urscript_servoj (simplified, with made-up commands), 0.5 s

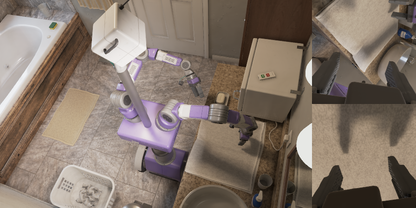R joints 104 35 31 99 -30 42 22, 97 -586 920, 0 14 -99, -98 -17 -2, 80. L joints -7 74 54 94 -27 47 25, 254 -271 1077, -53 -52 -67, -41 -53 74, 80. Torso joints 330. Camera -624 -575 2567, 42 32 -85, 34 -92 -18
right: servoj([1.8131, 0.6076, 0.5372, 1.7363, -0.5195, 0.7251, 0.3776])
right: rq_move(39)
left: servoj([-0.1190, 1.2945, 0.9463, 1.6394, -0.4678, 0.8235, 0.4448])
left: rq_move(39)
set_torso([0.330])

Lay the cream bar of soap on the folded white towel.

right: servoj([1.6948, 0.3911, 0.6030, 2.1938, -0.7453, 0.4957, 0.3923])
right: rq_move(50)
left: servoj([0.0224, 1.1868, 0.9999, 1.8089, -0.4440, 0.8552, 0.4123])
